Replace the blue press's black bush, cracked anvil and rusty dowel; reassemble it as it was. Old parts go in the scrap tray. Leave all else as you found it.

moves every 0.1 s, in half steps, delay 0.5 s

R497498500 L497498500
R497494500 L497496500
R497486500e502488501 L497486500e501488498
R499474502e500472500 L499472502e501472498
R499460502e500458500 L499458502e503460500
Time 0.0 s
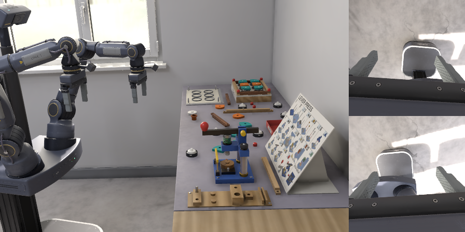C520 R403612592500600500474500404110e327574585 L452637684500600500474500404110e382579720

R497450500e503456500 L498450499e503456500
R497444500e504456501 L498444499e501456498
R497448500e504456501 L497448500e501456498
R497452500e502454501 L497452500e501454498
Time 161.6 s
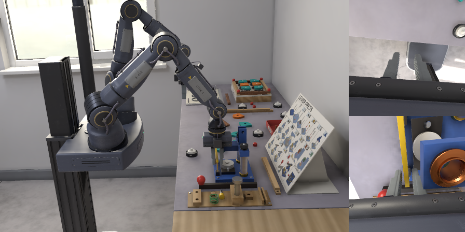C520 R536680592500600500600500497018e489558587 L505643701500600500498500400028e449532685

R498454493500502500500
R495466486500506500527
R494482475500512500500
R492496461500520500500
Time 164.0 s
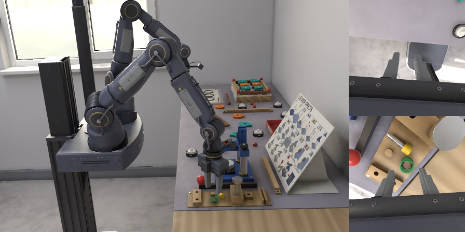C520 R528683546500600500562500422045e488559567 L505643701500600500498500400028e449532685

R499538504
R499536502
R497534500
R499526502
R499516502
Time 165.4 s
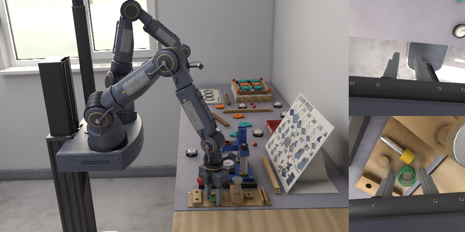C520 R528694546500600500562500422045e494567565 L505643701500600500498500400028e449532685

R497498500500500500497
R497498500
R497498500500500500497
hold
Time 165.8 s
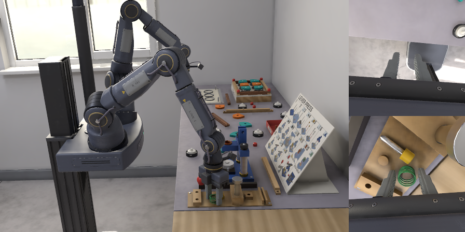C520 R528694546500600500562500422042e494567565 L505643701500600500498500400028e449532685

R500498500500500500497
hold
R497498500500500500497
R497498500
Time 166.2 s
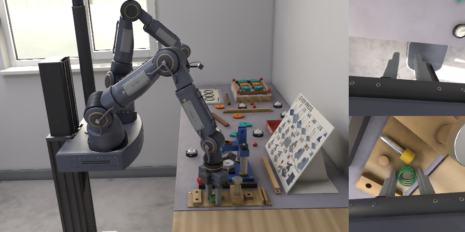C520 R528694546500600500562500422036e494567565 L505643701500600500498500400028e449532685

hold
hold
hold
R499482502e496490512
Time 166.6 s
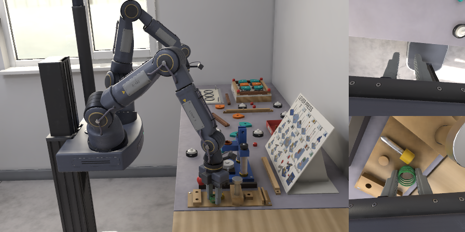C520 R528694546500600500562500422031e494567565 L505643701500600500498500400028e449532685

R501462506
R506448522500504500500
R511448538500506500500
R518440559500508500500
R523434572500510500500
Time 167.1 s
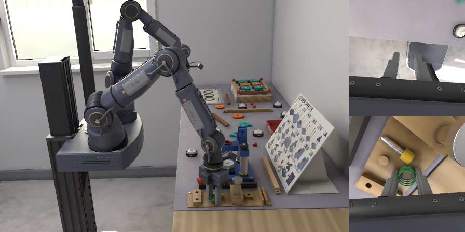C520 R528694546500600500562500422031e494567565 L505643701500600500498500400028e449532685

R526428582500512500500
R525430579500512500500
R527428580500512500500
R525428579500512500500
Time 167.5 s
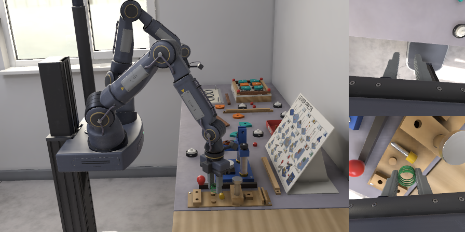C520 R531683553500600500559500420031e490560573 L505643701500600500498500400028e449532685

R527428580500510500500e475482556
R525432579500510500500
R523448570502510501500
R520462563502508501500
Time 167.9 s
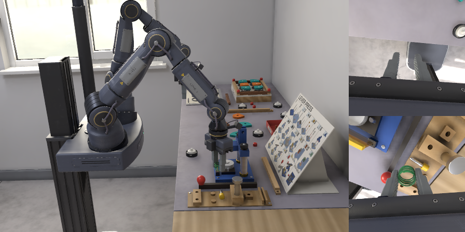C520 R536668569500600500552500415031e484553585 L505643701500600500498500400028e449532685

R520480563500508500500
R523488570500508500500
R518500559500506500500
R513508540501504498500
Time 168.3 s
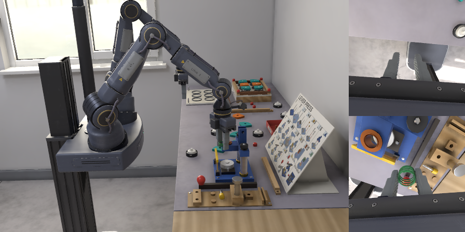C520 R541656584500600499547499412031e480550593 L505643701500600500498500400028e449532685

R506518522
R503524512501502498500
R499518504
hold
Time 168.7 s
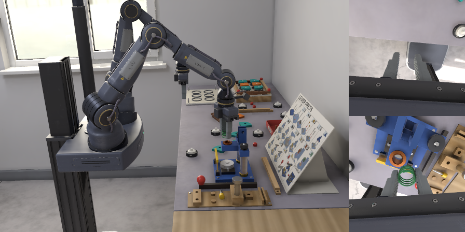C520 R546652597499600500541500409031e479551600 L505643701500600500498500400028e449532685

R498500499
hold
R498500499
R498506499
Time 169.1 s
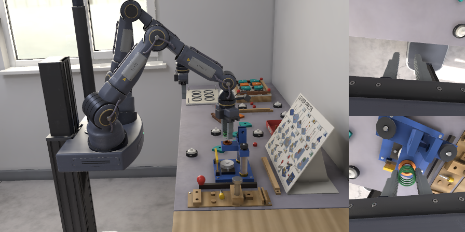C520 R547656602500600500540500408031e481554604 L505643701500600500498500400028e448532685

R497514498
R497516498
R498514499
hold
hold
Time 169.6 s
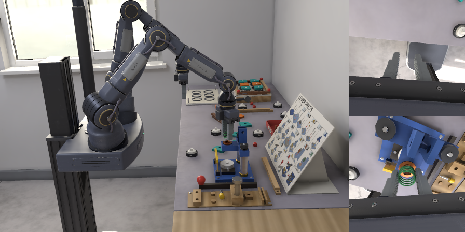C520 R547657602500600500540500408031e482554604 L505643701500600500498500400028e448532685

hold
R497498500500500500511
hold
hold
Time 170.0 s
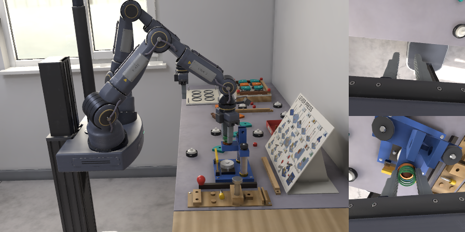C520 R547660602500600500540500408031e483555604 L505643701500600500498500400028e448532685

R498498499
hold
hold
hold
R498478499e492496507
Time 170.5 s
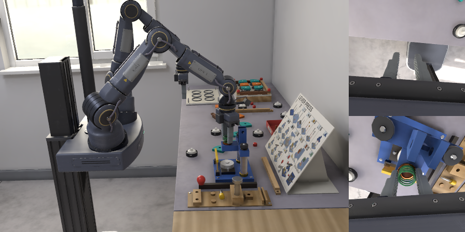C520 R547660602500600500540500408039e483555604 L505643701500600500498500400028e448532685

R498458499
R497440500
R496440495500502500508
R499456484500506500500
R500480467499508502500
R500504440500508500500
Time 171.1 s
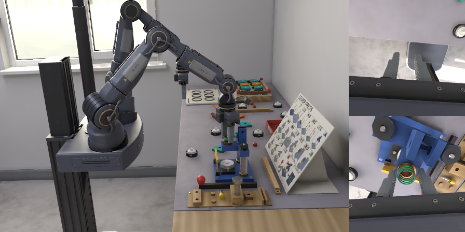C520 R547657602500600500540500408042e483555604 L505643701500600500498500400028e448532685

R500516420500510500500
R500524400500512500500
R501524393500514500500
R500524390500514500500e526516455
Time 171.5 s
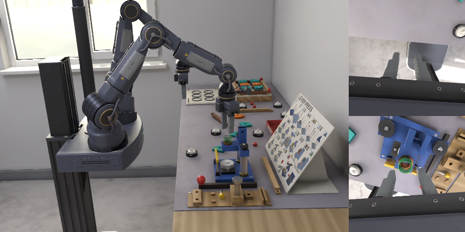C520 R547648600500600500537500407049e478551603 L505643701500600500498500400028e448532685

R502526391500514500500e528520456
R502526391500512500500e529524452
R502526394500512500500e527528448
R501526403498512499500e525528451
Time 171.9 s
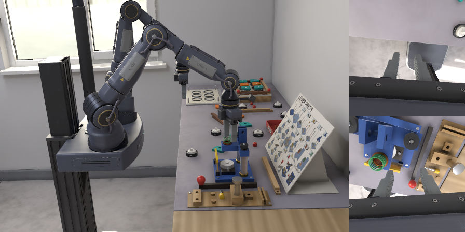C520 R548652580500600500529500404050e482552593 L505643701500600500498500400028e448532685

R501528423498510499500e522528461
R500532450e520526473
R500534477500504500500e518524486
R499522492e511516496
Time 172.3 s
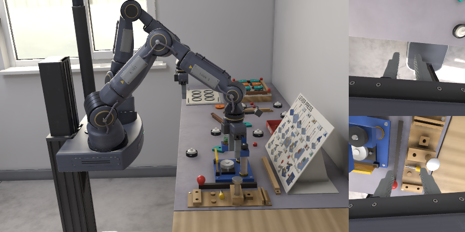C520 R549657560499600500521500402050e487555586 L505643701500600500498500400028e449532685

hold
hold
hold
R497518500
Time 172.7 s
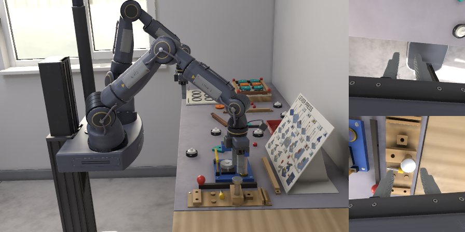C520 R549663547499600500516500401050e491561578 L505643701500600500498500400028e448532685

R496538502
R496546502
R499538502
R497524500
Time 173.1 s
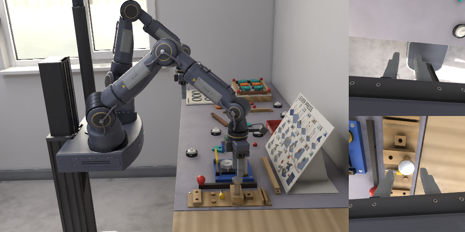C520 R549665546500600500515500401050e492562577 L505643701500600500498500400028e448532685

hold
hold
R499498502500500497460
R499498502500500497460
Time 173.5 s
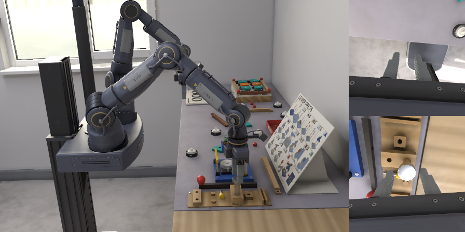C520 R549672546499600500515500401050e495565577 L505643701500600500498500400028e448532685

R499498502500500500460
hold
R498498499500500500460
R497498500500500500465
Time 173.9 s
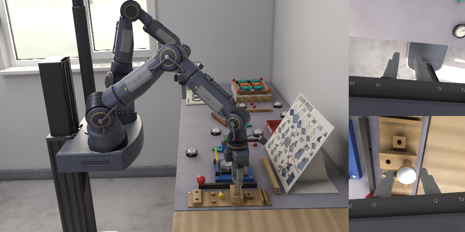C520 R549675546500600500515500401050e496567576 L505643701500600500498500400028e448532685

hold
hold
hold
hold
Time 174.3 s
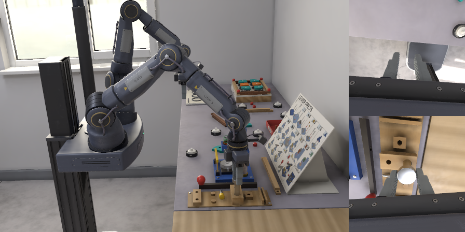C520 R549674546500600500515500401035e496567576 L505643701500600500498500400028e448532685

hold
R497476500
R497454500
R498436509
R499434522500502500500
R497428550500504500500
R496424572500506500500e468460549
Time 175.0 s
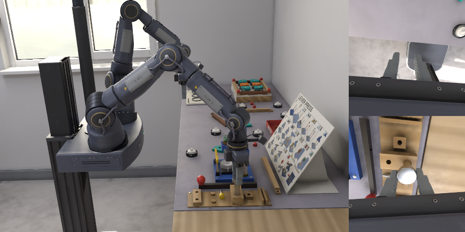C520 R549674546500600500515500401034e495567576 L505643701500600500498500400028e448532685

R497420588500508500500e464458558
R494420591500510500500e462464554
R494420591500510500500e460466547
R497420588500508500500e462472544
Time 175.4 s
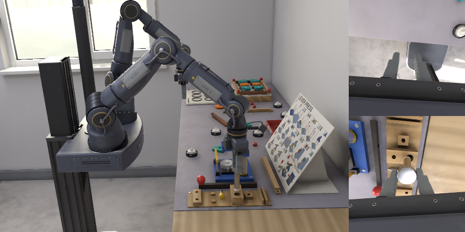C520 R549662549500600500514500401034e491561578 L505643701500600500498500400028e448532685

R497420588500508500500
R495426586500508500500
R495442579501508498500
R497462570501506498500
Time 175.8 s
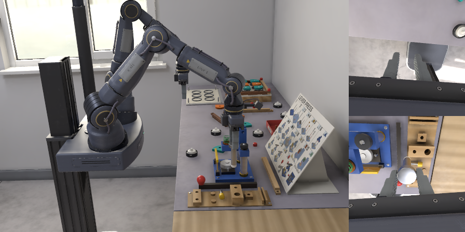C520 R548647567500600500508500400034e484552588 L505643701500600500498500400028e448532685

R496480572502506501500
R495494576502506501500
R497508558500504500500
R496520535
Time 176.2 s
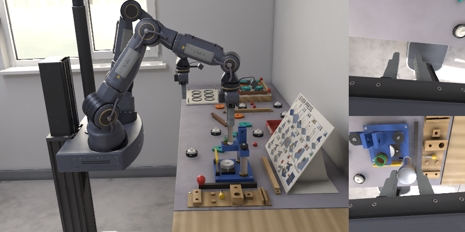C520 R548631586500600500501500400034e474546598 L505643701500600500498500400028e449532685

R498518513
hold
hold
hold
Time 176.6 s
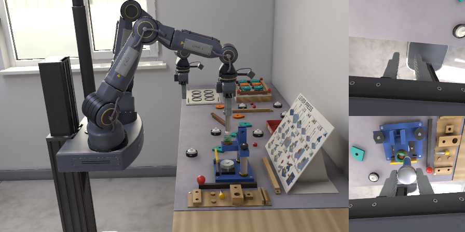C520 R547629599500600500498500400034e472546603 L505643701500600500498500400028e449532685

hold
hold
R497496498
R498498496e501504506
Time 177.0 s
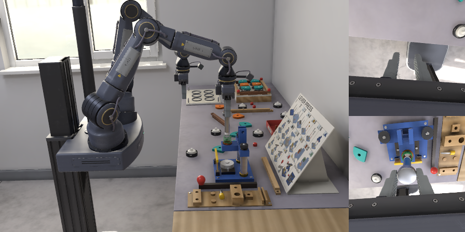C520 R547632602500600500497500400034e473547605 L505643701500600500498500400028e449532685

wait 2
R497496500
hold
R497504500
R498518499
R498530499
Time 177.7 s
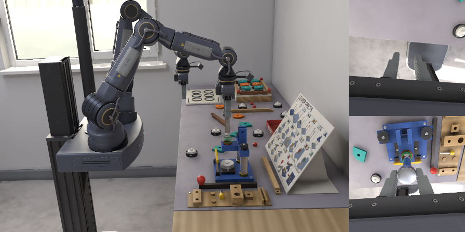C520 R547632601500600500498500400034e473548606 L505643701500600500498500400028e448532685

R498532499
R497528500
R497522500
R497516498
R497506498
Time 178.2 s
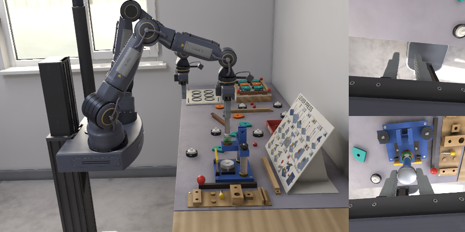C520 R547635602500600500498500400034e474549606 L505643701500600500498500400028e448532685

hold
hold
R498514499
R498532499
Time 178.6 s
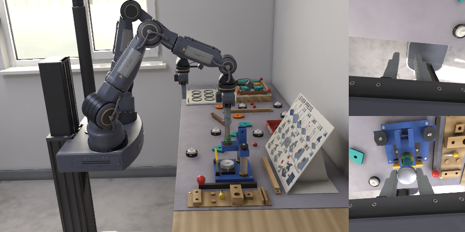C520 R547640602500600500497500400034e475550607 L505643701500600500498500400028e448532685

R498546499
R497550500
R496542499
R497530500500500500513
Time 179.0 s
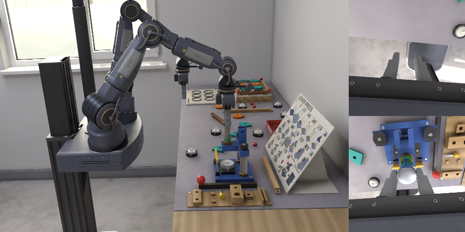C520 R547641602500600500497500400034e476550607 L505643701500600500498500400028e448532685

R498514499
hold
hold
hold
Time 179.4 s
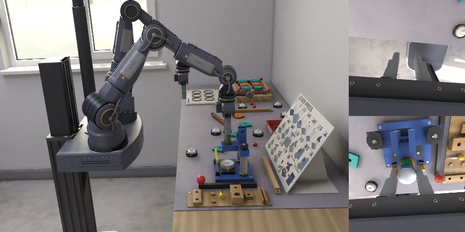C520 R547651602500600500497500400034e479553607 L505643701500600500498500400028e448532685

hold
hold
hold
R497478500e493494502
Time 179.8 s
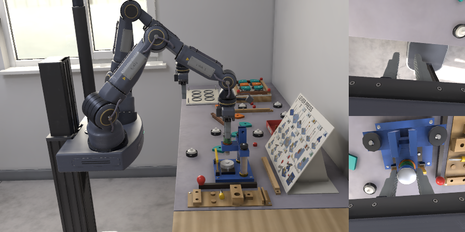C520 R547654602500600500498500400039e481554608 L505643701500600500498500400028e448532685

R497456498e484486501
R496444495e482482494
R496450485500500500482e487484488
R497468460e496488479
R497490435e506494469
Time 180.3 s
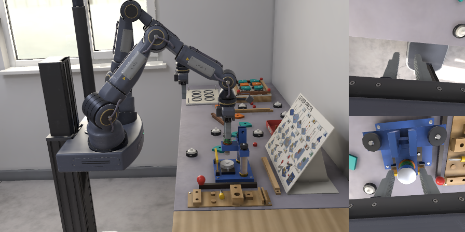C520 R547654602500600500497500400047e481554608 L505643701500600500498500400028e448532685

R494516418e515500464
R494536418e522510464
R495562426e534522468
R496586432e543534470
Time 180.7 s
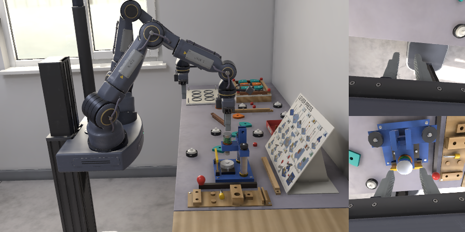C520 R547644600500600500498500400047e477551607 L505643701500600500498500400028e448532685

R496596439e549540472
R496590449e545542474
R495576464e537538480
R498556483
